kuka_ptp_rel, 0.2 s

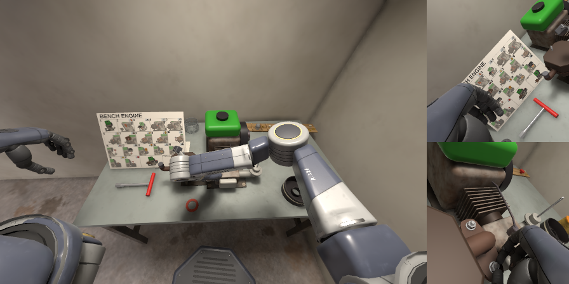R joints -12 82 -106 81 62 -102 149, 424 51 108, 5 5 -100, 63 -78 -1, 2, tips 16 35 106, 18 59 109, 7 45 63, -10 42 56, -22 42 51. L joints 97 68 -32 110 90 -113 -7, 296 437 362, 0 -1 -100, -99 17 0, 35, tips 15 -22 124, 21 -72 126, 4 -72 125, -13 -73 121, -28 -74 110. Torso joints 555. Base. Head 5 47. Camera 111 8 676, 68 5 -73, 8 -100 0

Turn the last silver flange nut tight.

R: PTP_REL {A1 0.04, A2 0.00, A3 0.02, A4 0.14, A5 -0.02, A6 -0.06, A7 0.10}
R: GRIP(7.6)
R: SET_thumb({thumb_x -0.1, thumb_y -3.9, thumb_z 1.0})
R: SET_index({index_x 0.0, index_y 3.2, index_z -0.1})
L: PTP_REL {A1 0.07, A2 0.00, A3 0.08, A4 0.09, A5 0.10, A6 -0.05, A7 0.04}
